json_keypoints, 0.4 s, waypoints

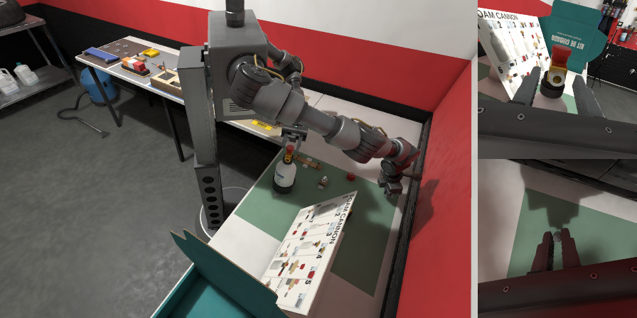R 684 -335 37, 28 -4 -96, -16 -99 0, 12. L 260 -180 223, -40 -92 0, -92 40 0, 48. Base. Camera -10 -865 907, 5 68 -73, 100 -9 -1
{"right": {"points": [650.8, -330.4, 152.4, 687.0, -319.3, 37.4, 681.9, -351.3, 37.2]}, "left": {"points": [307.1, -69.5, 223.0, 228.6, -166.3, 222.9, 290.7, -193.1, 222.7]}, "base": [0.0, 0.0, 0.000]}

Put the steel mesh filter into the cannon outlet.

{"right": {"points": [564.5, -316.3, 186.2, 615.8, -305.9, 77.8, 612.2, -325.5, 76.0]}, "left": {"points": [296.0, -100.2, 222.5, 221.1, -198.3, 221.9, 273.9, -221.6, 222.2]}}
